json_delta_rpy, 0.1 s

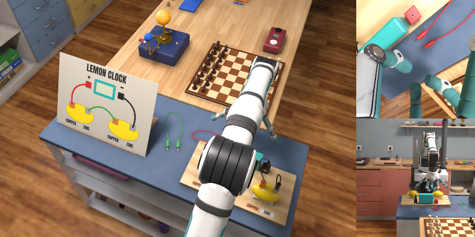R 687 22 150, -8 0 -100, 100 -2 -8, 28, tips 0 -22 133, 113 -37 129, 13 18 133, -13 18 133, -112 -37 129. Base. Camera 12 -24 1008, 55 26 -79, 42 -91 0

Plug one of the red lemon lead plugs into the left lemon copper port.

{"arm": {"position": {"x": 3.2, "y": 4.8, "z": -11.9}, "rotation": {"roll": 0.0, "pitch": 0.7, "yaw": -0.1}}}
